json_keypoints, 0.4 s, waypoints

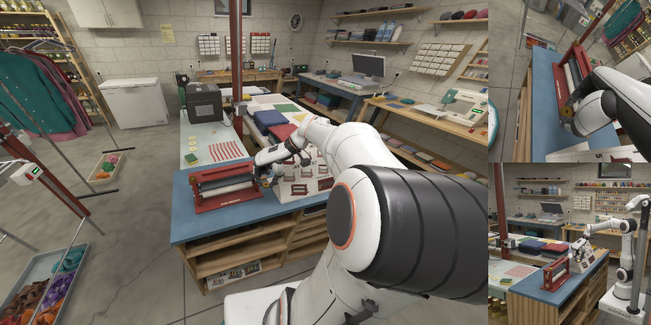R 493 -25 178, -1 -1 -100, 42 91 -1, 12, tips 21 42 176, 22 87 178, 9 64 89, -15 61 79, -31 60 72. Base. Camera 25 143 676, 78 -13 -62, -16 -99 0
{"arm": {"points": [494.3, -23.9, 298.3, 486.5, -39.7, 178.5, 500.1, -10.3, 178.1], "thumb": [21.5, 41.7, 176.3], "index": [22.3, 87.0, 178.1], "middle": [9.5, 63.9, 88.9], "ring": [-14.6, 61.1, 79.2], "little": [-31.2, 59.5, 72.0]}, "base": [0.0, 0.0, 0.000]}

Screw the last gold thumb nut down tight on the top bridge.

{"arm": {"points": [605.4, -10.9, 346.0, 598.4, -20.0, 226.2, 609.2, -3.2, 225.9], "thumb": [22.6, 56.3, 172.5], "index": [23.9, 72.8, 173.3], "middle": [9.4, 63.0, 89.4], "ring": [-15.0, 61.6, 78.8], "little": [-30.1, 58.8, 73.0]}, "base": [0.0, 0.2, 0.000]}
